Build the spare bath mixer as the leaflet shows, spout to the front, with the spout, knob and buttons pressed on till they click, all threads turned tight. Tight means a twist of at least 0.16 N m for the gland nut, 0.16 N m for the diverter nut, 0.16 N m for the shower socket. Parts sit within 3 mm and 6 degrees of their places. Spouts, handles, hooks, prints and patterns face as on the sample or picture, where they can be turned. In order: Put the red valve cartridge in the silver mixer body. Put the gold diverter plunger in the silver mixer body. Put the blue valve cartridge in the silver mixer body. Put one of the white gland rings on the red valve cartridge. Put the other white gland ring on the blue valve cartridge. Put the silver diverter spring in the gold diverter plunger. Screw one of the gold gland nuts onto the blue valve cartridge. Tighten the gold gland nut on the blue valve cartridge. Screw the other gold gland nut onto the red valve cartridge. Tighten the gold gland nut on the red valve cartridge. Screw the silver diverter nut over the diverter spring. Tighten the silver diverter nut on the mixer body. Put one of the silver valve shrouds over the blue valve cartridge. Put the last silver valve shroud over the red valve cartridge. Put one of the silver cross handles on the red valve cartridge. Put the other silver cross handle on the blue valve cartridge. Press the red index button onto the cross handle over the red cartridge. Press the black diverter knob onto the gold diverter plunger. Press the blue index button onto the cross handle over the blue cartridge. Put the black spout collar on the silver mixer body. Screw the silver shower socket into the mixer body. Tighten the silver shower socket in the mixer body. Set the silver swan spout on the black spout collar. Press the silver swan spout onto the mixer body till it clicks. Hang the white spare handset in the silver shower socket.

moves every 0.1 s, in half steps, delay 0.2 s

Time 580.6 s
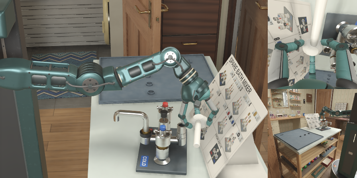C528 R554696564517598501416514552055t500465651i531518652m468518651e465658567

Ri475489490m527488489
Rt500517494i475489490m527488489
Ri475489491m527488489
R500494502504500500500i475489491m527488489 B500500500
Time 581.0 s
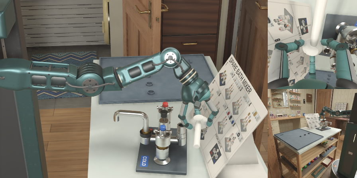C528 R554696564517598501416514552055t500465651i531518652m468518651e465658566

R504486506512500498500t500518494i475489490m527488489
R506476510520498496500i475489490m527488489
R508468514528498495500i475489490m527488489
R508462518534496495500i475489490m527489489
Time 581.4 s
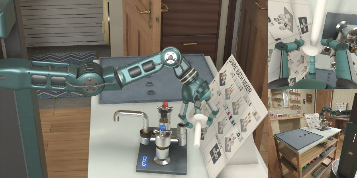C528 R554694565518598507416512553055t500465651i531518652m468518651e465657565

R506462518536496495500t500517494i475489490m527489489
R504462516538496495500i475490490m527489489
R502464518538496495500i475490490m527489489
R500466516538496495500i474489490m527489489
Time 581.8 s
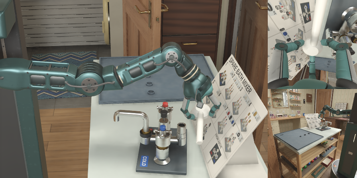C528 R556687569521592532415502552055t500465651i531518652m468518651e466654559

R496470514538494495500t500518494i474489490m527488489
R492470512538494495500i474489490m527488489
R490472510538494497500i474489490m527489489
R488474508536494499500i474489490m527489489
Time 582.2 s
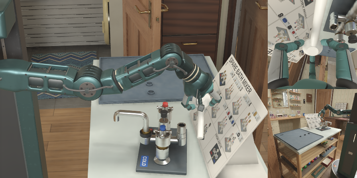C528 R556679573523579557413491548055t500465651i531518652m468518651e465656552

R486476506536494499500i475490490m527489489
R482478506538492499500t500517494i475490490m527489489
R478482502538492499500i475490490m527489489
R476482498538492499500i474490490m527489489
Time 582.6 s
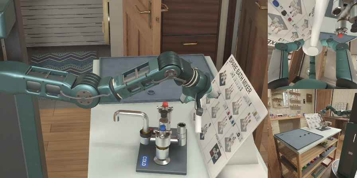C528 R554674576522563575411481541055t500465651i531518652m468518651e464659548

R472486497538492501500t500518494i474489490m528489489
R470486495538492501500i474489490m528489488
R468490493538490501500i474489490m528489488
R470494493534492501500i474490490m528489489
